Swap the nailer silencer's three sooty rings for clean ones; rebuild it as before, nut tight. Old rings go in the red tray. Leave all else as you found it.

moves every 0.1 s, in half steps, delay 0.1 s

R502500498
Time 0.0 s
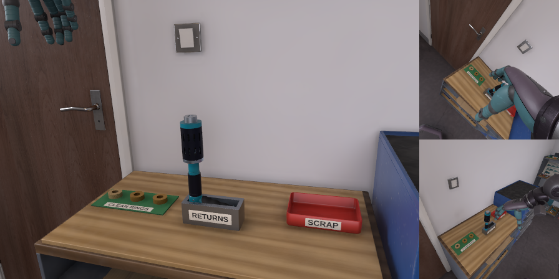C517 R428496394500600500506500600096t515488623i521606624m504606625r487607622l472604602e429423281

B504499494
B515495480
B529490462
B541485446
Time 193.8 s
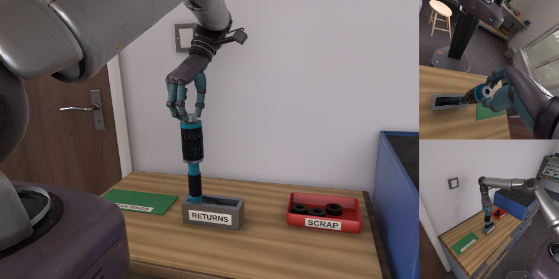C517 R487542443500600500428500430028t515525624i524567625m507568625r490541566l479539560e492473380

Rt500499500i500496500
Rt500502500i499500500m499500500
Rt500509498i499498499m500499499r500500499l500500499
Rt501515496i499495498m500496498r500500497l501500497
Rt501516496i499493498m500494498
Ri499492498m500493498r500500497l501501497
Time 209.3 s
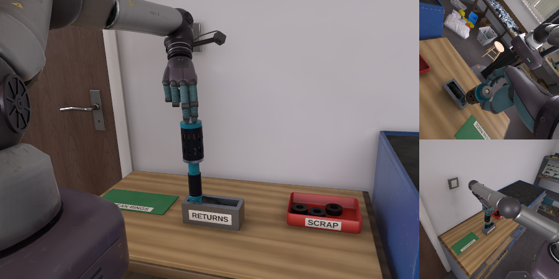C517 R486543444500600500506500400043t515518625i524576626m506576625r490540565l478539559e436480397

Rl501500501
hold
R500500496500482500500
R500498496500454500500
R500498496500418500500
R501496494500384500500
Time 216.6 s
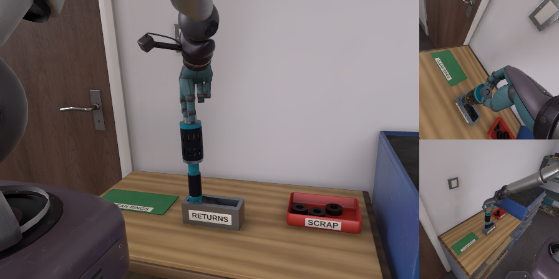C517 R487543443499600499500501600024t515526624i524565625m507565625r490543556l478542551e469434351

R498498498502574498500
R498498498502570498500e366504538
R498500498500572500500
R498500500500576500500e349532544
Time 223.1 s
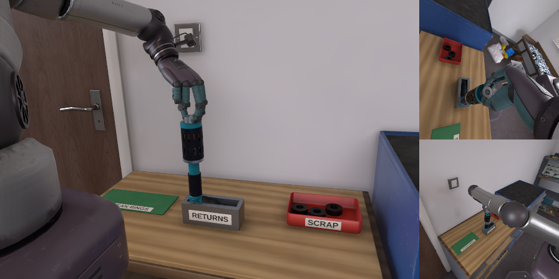C517 R487543443500600500568500427024t515527624i525564626m506565625r490540561l479540555e418473389

hold
Rr500501497l500500498
hold
R500498496500510500500
R500498496500524500500r499501499l500501499
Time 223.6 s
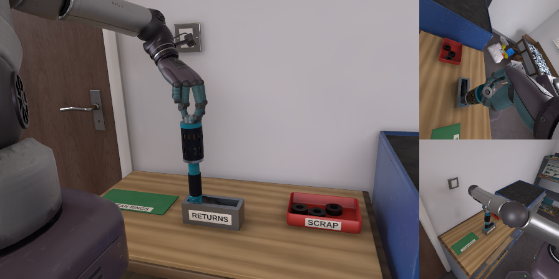C517 R487543443500600500568500427024t515527624i525564626m506565625r490541557l479540552e418473389

R500498496500538500500
R502500496500546500500
R502498496500548500500t505522493r500501499l500501499
R500498496500550500500t507523493i497487495m500490497
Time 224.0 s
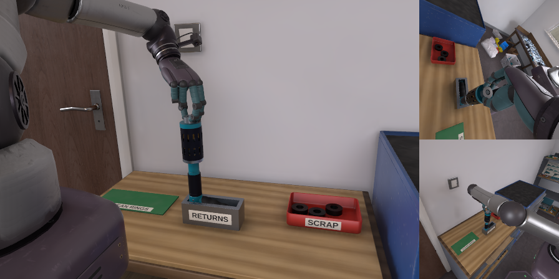C517 R487543443500600500555500416023t512527624i525564626m506566625r490542557l478541551e422475392

R500498496500540500500t509525492i497486495m500489496r500501499
Rt510525492
hold
R500498496502504502500t511525492r500501500
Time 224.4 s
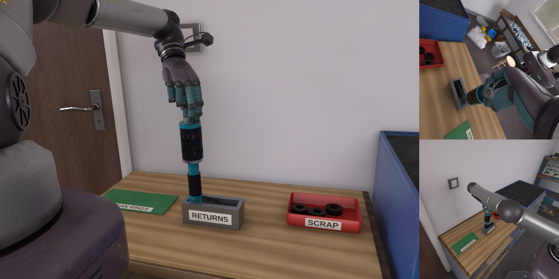C517 R487543443501600500534499406023t510527624i525563626m506566625r490543556l478542551e428478394

hold
Rt512525492
Rt509518495i497490497m500492497
Rt502505499i499497499m500497499
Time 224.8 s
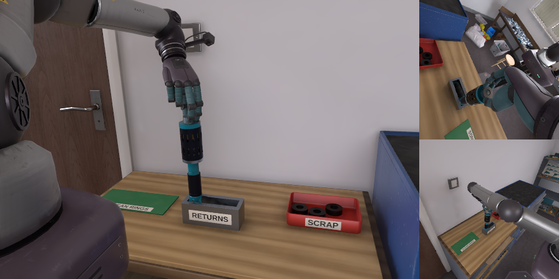C517 R487543443500600500533500406023t510527624i525563626m506566625r490543556l478542551e428478394

Rt499499500i500501500m500501500
Rt500497500i500503500m500503500
Rt501496500i500506500m500505500r500499500
Rt504491500i500513499m500511500r500500503l500499501
Rt504494500i499511499m500506500r500498506l501498505
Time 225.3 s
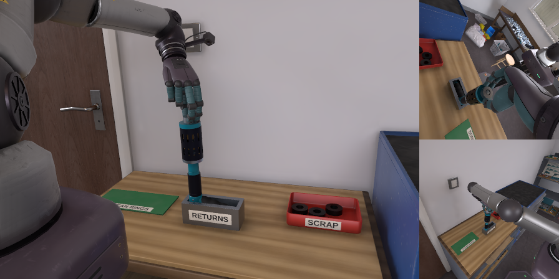C517 R487543443500600500533500406032t510522624i525568626m506571625r490543556l478542551e428478394

Rt503497500i499505500m500502500r500499504l500499504
Rt502500500r500498505l501499506
Rr500499505
Rr500499503l501499504
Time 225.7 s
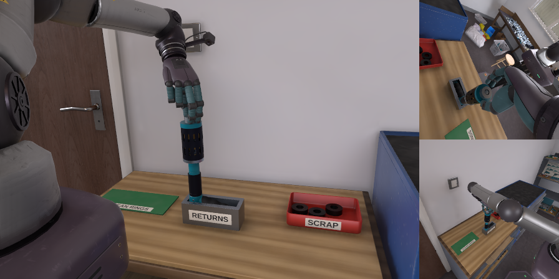C517 R487543443500600500533500405043t514518624i524576626m506576625r490541563l479539557e428478394

Rr500500502l500500502
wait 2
R502476496t500493500i500507500m500507500
R501450494t500487500i499514500m500514500
R496416478
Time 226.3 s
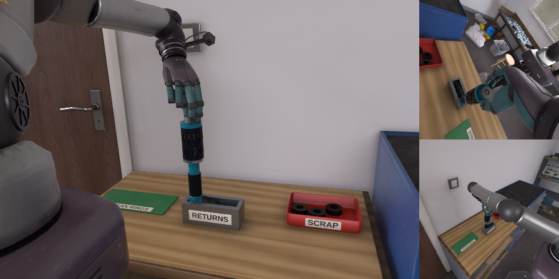C517 R487541443500600500533500405051t515514624i524580626m506580625r490540566l479539560e428477394

R488394455e471442463
R478388430
R472396415
R475418421
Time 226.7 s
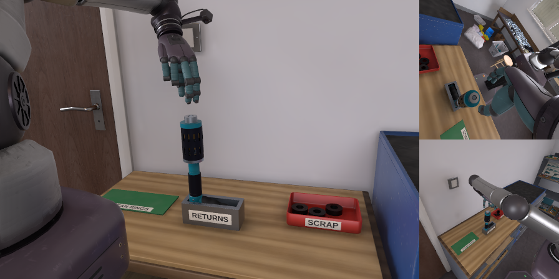C517 R485527438500600501533501406069t515505624i523589626m506589625r490540566l479539560e425469389

R482442436
R492466461
hold
hold
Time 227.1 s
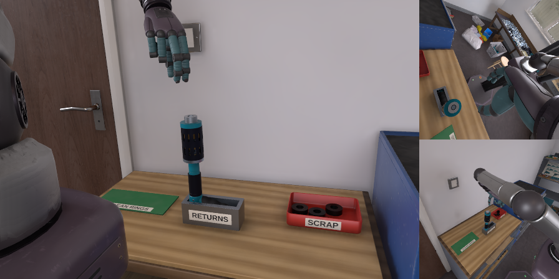C517 R481516427500600501533501406070t515505624i523590626m506589625r490540566l479539560e418459380

hold
hold
hold
hold
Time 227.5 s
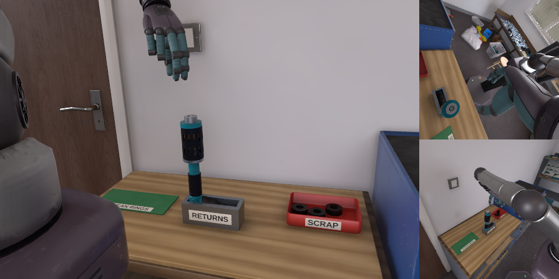C517 R481515426500600500533500405070t515505624i523590626m506589625r490540566l479539560e418459380

hold
hold
hold
hold
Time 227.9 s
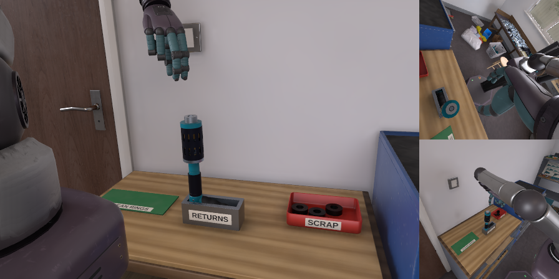C517 R481515426500600500533500405070t515505624i523590626m506589625r490540566l479539560e418459380

done
